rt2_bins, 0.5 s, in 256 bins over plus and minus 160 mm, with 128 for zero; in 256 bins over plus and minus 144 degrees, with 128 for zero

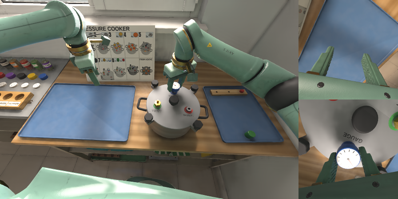R 515 -51 935, 1 1 -100, -57 82 0, 42. L 485 281 973, 1 -1 -100, -90 -44 -1, 56. Base. Head 8 54. Camera 158 11 1316, 58 8 -81, 14 -99 0

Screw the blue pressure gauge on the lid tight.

0 128 128 128 128 127 166 122 128 128 128 128 128 128 125 128 128 128 128 128
